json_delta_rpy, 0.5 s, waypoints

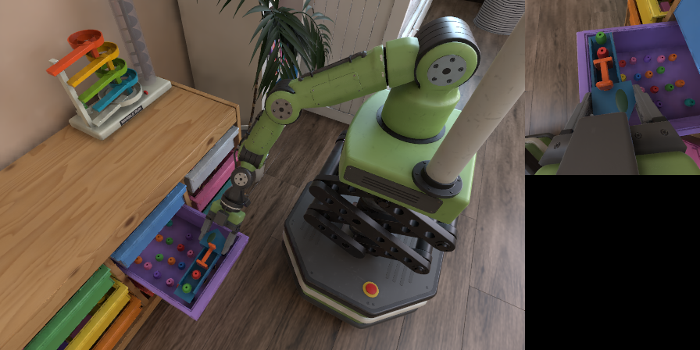R 388 334 355, 9 67 -73, 99 0 12, 71. Camera 55 633 1181, 31 -56 -77, -87 -49 0

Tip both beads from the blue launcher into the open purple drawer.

{"arm": {"position": {"x": -2.7, "y": 18.1, "z": 1.6}, "rotation": {"roll": -15.0, "pitch": -6.5, "yaw": 2.2}, "grip": 0.62}}
